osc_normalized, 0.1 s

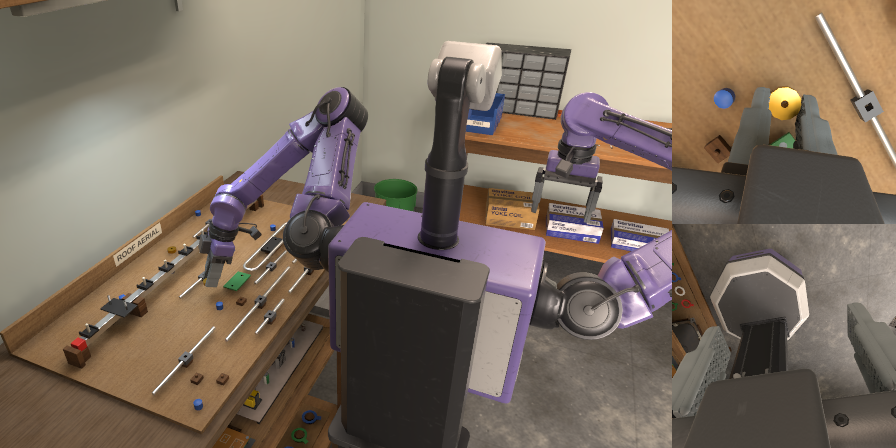R 380 -189 300, 0 0 -100, 0 -100 0, 94. L 130 566 68, -24 24 -94, 70 71 0, 23. Base. Camera -698 -145 859, 78 35 -52, 40 -92 -1

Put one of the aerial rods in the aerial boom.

[0.000, 0.000, 0.000, 0.000, 0.000, 0.000, -1.00, 0.000, 0.000, -0.010, 0.000, 0.000, 0.000, 1.00, 0.000, 0.000, 0.000]
